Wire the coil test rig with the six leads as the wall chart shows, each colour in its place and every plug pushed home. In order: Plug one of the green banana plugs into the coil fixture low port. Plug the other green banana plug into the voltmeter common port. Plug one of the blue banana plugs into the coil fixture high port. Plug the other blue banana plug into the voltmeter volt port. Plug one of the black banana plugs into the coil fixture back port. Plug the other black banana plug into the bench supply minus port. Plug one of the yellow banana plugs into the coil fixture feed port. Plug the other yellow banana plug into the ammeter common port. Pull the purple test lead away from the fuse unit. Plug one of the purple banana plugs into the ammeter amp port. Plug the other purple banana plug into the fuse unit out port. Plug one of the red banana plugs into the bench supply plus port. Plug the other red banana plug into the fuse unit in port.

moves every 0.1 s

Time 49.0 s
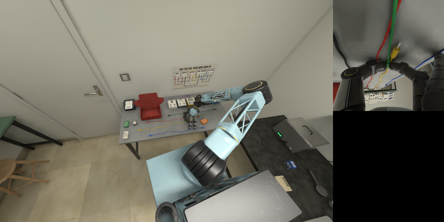C553 R551748412457585470542490410004t500484659i530619662m500511661r470608669e627607368

hold
R499499500t500513492m500481487r500497501
R499496500
R499490500t500514492i500492506m500479487r500497501
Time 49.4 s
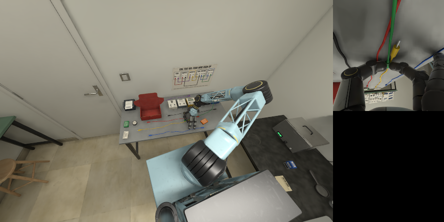C553 R551748412457585470543490410004t500484659i530618663m500511661r470605671e627606368

R500483501t500514491i500492506m500478486r500498501
R502476502501500500500t500515491i500492505m500478485r500497502
R506473504502501498500t500512493i500492505m500482489r500494503
R513477509504504495500t500509495i500492505m500486492r500493504
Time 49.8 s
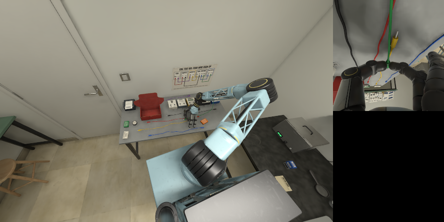C553 R552739413458586472542491410004t500484659i530607670m500511661r470601673e628599365

R520482515506507492500i500492505r500494503
R527487519508509489500i500494503
R531489521509510487500
R533491522510510486500
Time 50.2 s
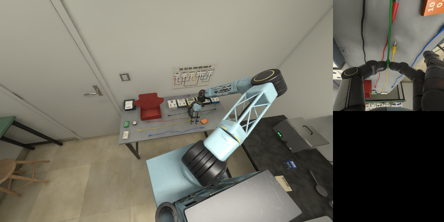C553 R562733420468594486530496405004t500484659i530599675m500511661r470595676e625585364

R532492522510510486500t500511493i500497501m500483489e471457508
R533492523510511485500t500513492i500497501m500481488e465457511
R533491523510511485500t500514491i500497501m500478486e458459515
R533491523510510484500t500516490m500476484e452463518
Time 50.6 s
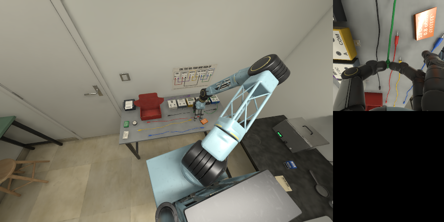C553 R576731430485599502516504401003t500484659i530595676m500511661r470595676e613569367

R533491524509509484500t500517488m500474481e445467522
R533491525508508483500t500518488m500473480e444474523
R534491526507508482500e446482523
R535491526507508481500e451489522
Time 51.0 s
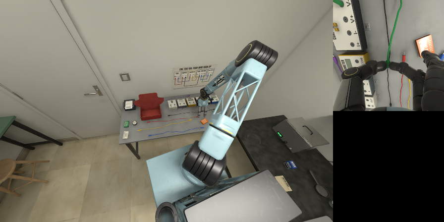C553 R589727440507599514506513401003t500484659i530595676m500511661r470595676e594559374

R535491526507509481500e454496522
R534491526507509481500e452500523
R534491527507508481500e450505524
R535491527506507480500e455511524
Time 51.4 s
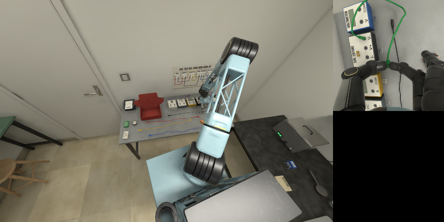C553 R604724450532593520498522403003t500484659i530595676m500511661r470595676e578559382

R536491528504507479500
R537492528503506479500
R536493529502506479500
R537492529501506479500
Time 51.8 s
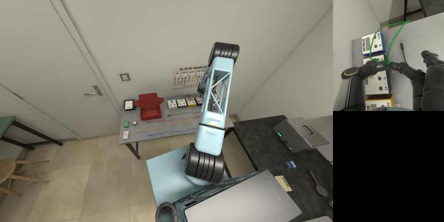C553 R619721461556580520496527404003t500484659i530595676m500511661r470595676e567566390

R537493529500506479500
R536495528499505480500
R534498526498504481500
R532503523493502485500
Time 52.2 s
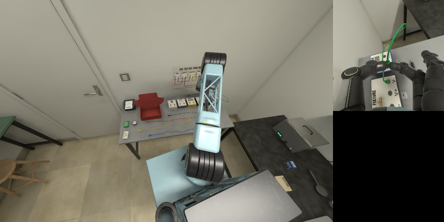C553 R634718473576563515496527404003t500484659i530595676m500511661r470595676e562581397

R529509519488501489500
R527513516484501493500
R524515514484500496500
R518512511487500497500
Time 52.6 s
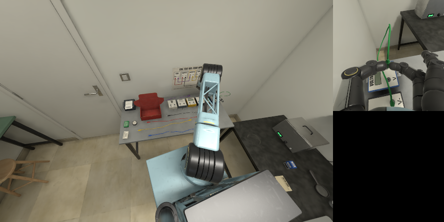C553 R645722479583556502497508400003t500484659i530595676m500511661r470595676e567600401

R513509507491499498500
R506505504
R502501501499500499500
Rt500517489i500499501m500475483r500499501
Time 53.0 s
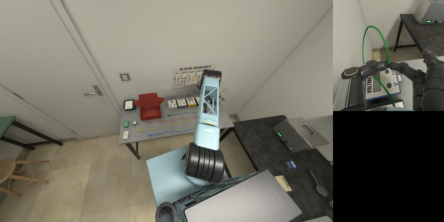C553 R649725481583555497497499400003t500484659i530595676m500511661r470595676e569609402

Rt500513491i500496502m500480487r500496502
Rt500510493i500495502m500485491r500495502
Rt500509494i500498501m500486492r500497501
Ri500501499r500501500
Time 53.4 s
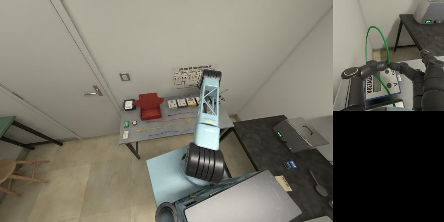C553 R649724481584555497497499400003t500484659i530591678m500511661r470591678e569609402

Rr500502499
R500500500
R500503500
R499506500i500502500r500502499
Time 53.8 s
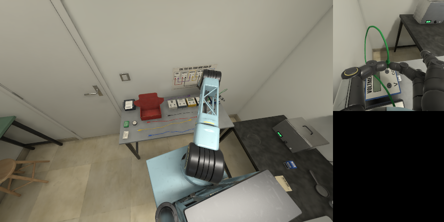C553 R649725482584555497497499400003t500484659i530593677m500511661r470593677e569609402

R499511500501500501500
R499515500
R501516500501500501500
R501514500
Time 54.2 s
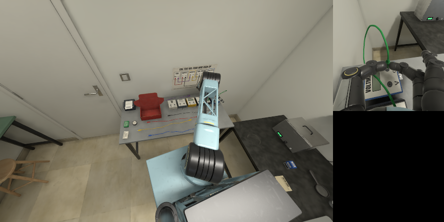C553 R649730482583556497497500400003t500484659i530595677m500511661r470594676e570613402

R502510500501500500500
R501508499
R500506500
R499504500500500501500
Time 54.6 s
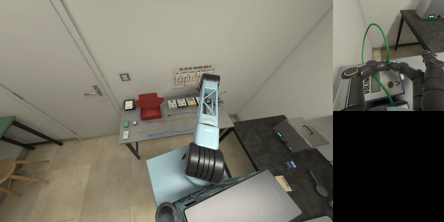C553 R649734482583556498497501400003t500484659i530595677m500511661r470594676e570616402

R498504500500500505500t500511493m500483489
R499502500500500508500t500512493i500499500m500482489
R500502500501500509500t500511493m500483489
R500502499501500509500t500512493m500482489r500499500
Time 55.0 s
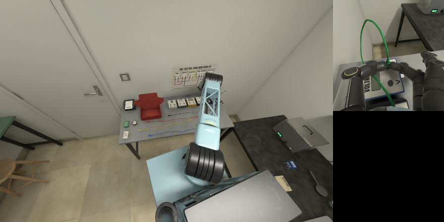C553 R649734482578562498496501400003t500484659i530594677m500511661r470594676e574614401

R499502499500500507500t500510494m500484491
Rt500511494m500484490
Rr500501500
Rt500512493m500481488
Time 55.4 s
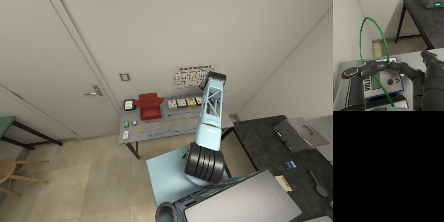C553 R649735482574567498496501400003t500484659i530594677m500511661r470593676e577612400

Rt500514491i500501499m500479486
R500500500t500516490m500476484
Rt500517489m500474482
Rt500518488m500473480
Rt500515491i500499501m500477485r500499500
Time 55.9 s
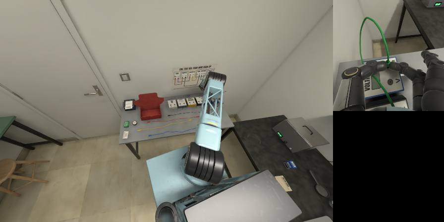C553 R649735482574567498496501400003t500484659i530594676m500511662r470594676e577612400

R500501500t500513492m500480487
R500502500t500515491m500477485
R500503500t500513492m500480487
R500503500t500515491m500477485
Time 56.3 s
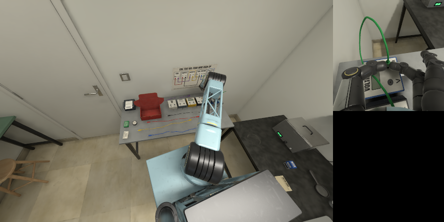C553 R649735482574567498496501400003t500484659i530593677m500511662r470593677e577612400

R499504500t500517489i500501500m500475482r500501500
R499506500t500518488m500473480
R500508500t500519487m500471479
R500510499
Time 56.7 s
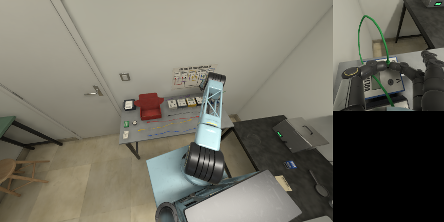C553 R649736482575567498496501400003t500484659i530595677m500511661r470594676e577613400

R500511499
R499513499
R500511500
R500509499
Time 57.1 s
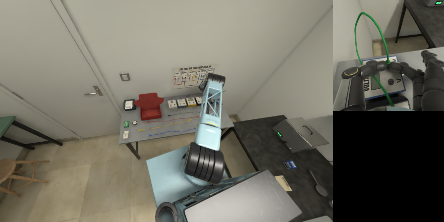C553 R649737482575567498496501400003t500484659i530595677m500511661r470594676e577615400

hold
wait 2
Ri500500499
R500505500t500514490i500506497m500477484r500506497
R500504500t500503495i500517491m500493493r500517491
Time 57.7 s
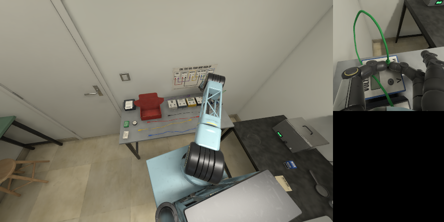C553 R649738482575567498496501400003t500484659i530595676m500511661r470595676e577615400

R500503500t500494499i500527483m500508498r500527483
Rt500492499i500522485m500511499r500523485
Rt500491501m500513501r500515489
R497497500t500495500i500507494m500507501
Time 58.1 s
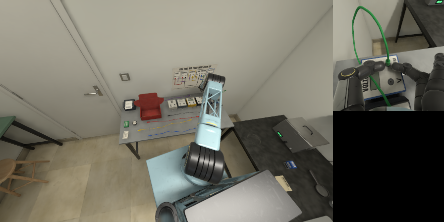C553 R648739482574567498496501400019t500478658i530621660m500520660r470622659e577615400

R494494500t500498500m500502500
R488490502
R484485502m500499500
R482474504
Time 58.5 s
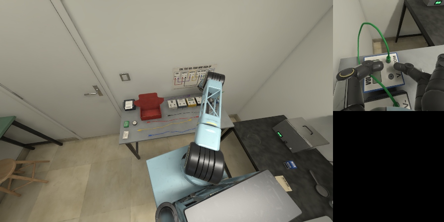C553 R644735482574567498497501400023t500476658i530625657m500522660r470624657e574611400

R481465504
R476464499500501502500e489463498
R469471491500500505500
R462483482499500507500
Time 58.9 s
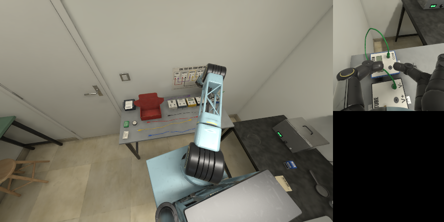C553 R634722482573569499497501400023t500476658i530625657m500522660r470624657e570596399

R457494473499500510500
R453501468499500511500
R453502467499500511500
R451502467498500512500
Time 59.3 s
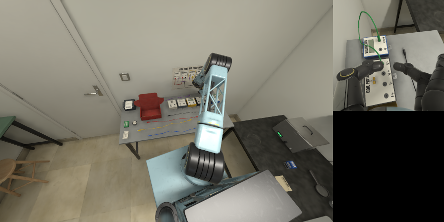C553 R616721470563578499498501400023t500476658i530625657m500522660r470624657e569580395

R452503468498500512500
R452503468499500512500
R452503467499500512500
R451503467499500512500
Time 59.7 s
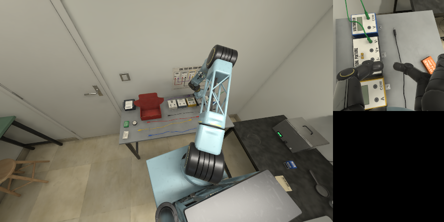C553 R596722457551586499499499400023t500476658i530625657m500522660r470624657e569569391

R452503467498499513500
R452504467498499513500
R452503468498499512500
R451503468498500512500e501486492
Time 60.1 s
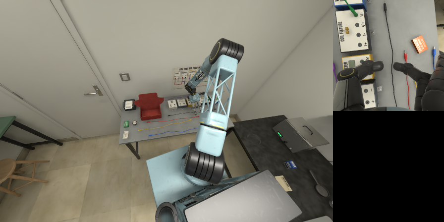C553 R577723443536593498501498400022t500476658i530625657m500522660r470624657e569561386

R451503468498500512500
R451504468498499512500
R452504468498499512500
R452504468498499512500
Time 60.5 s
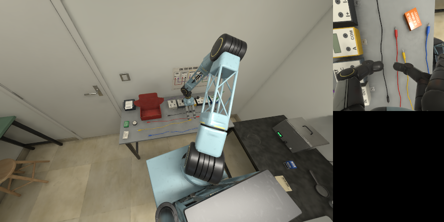C553 R557724430522597497502496400022t500476658i530625657m500522660r470624657e569556384

R452503467498499512500
R451503468498499513500
R451503468498499513500
R452504468498499512500
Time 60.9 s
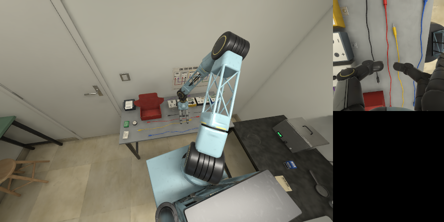C553 R537725417506600495505495400022t500476658i530625657m500522660r470624657e569554382

R451504468498498512500
R451504468498498512500
R451504468498499512500
R452504467498499512500
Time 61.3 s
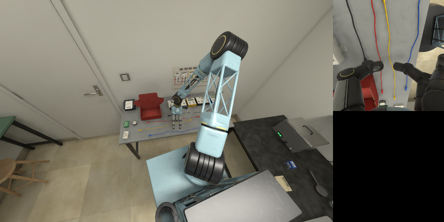C553 R518726404492599493508493401022t500476658i530625657m500522660r470624657e568555383

R451504468497498512500
R451504468497498512500
R451504468498498512500
R451504468498498512500
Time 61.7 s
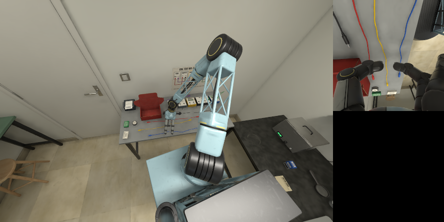C553 R498728391477597489511492401022t500476658i530625657m500522660r470624657e564559386

R451504467498498512500
R451504468498498513500
R451505468498498512500
R451505468498498512500
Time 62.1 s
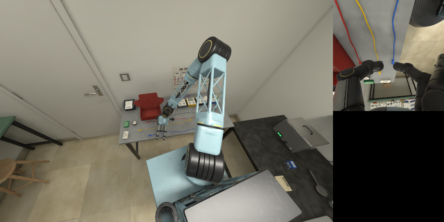C553 R478729378463592486515491402022t500476658i530625657m500522660r470624657e555563390

R454506469498499511500
R464512476498499509500e471520512
R474517483499499507500
R487519491
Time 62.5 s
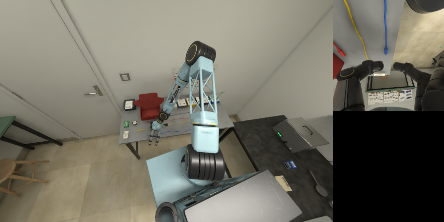C553 R463733367452586483518490402022t500476658i530625657m500522660r470624657e541569395

R496516497
R500510500
R501504500
hold
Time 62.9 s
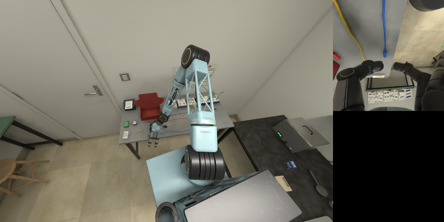C553 R462738366451585483518491402022t500476658i530625657m500522660r470624657e537573396

hold
R500500500
R499503501
R497508502
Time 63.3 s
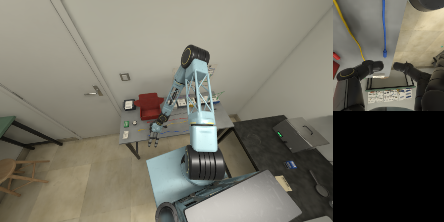C553 R462738367451585483518491402022t500476658i530625657m500522660r470624657e536573397

R495514503499500500500
R494519504
R496519503
R498515501
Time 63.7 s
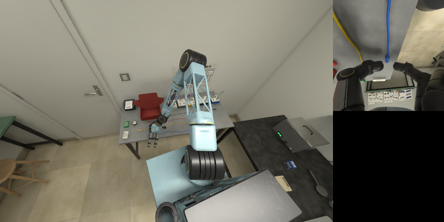C553 R460744368451585482518490402022t500476658i530625657m500522660r470624657e535580399

R500509500
R500503500
hold
hold
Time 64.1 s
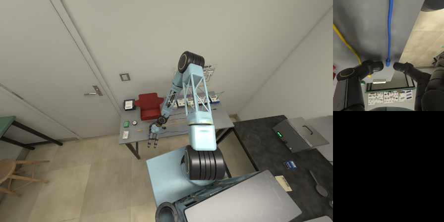C553 R459747368451585482518490402022t500476658i530625657m500522660r470624657e533582400

hold
hold
R501502500
R501504499
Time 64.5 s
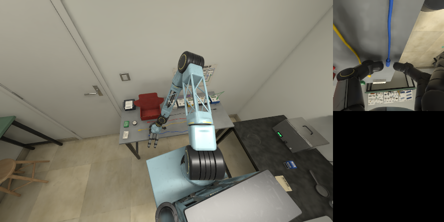C553 R460747368451585482518490402022t500476658i530625657m500522660r470624657e533582400

R501505499
R501505500
R501505501
R500500500
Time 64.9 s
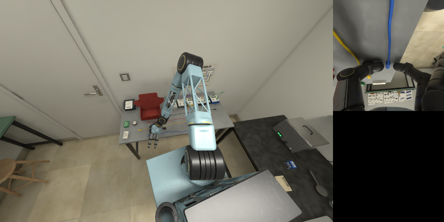C553 R459749368450585482518490402022t500477657i530625657m500522660r470624657e532584400

hold
hold
R501500500
hold
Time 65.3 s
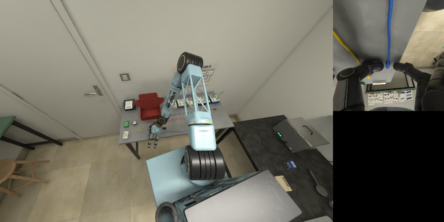C553 R460748368451585482518490402022t500476657i530625657m500522660r470624657e532583400

hold
Rt500501500m500499500
Rt500504500m500495500
R499500501
Rt500504500m500495500
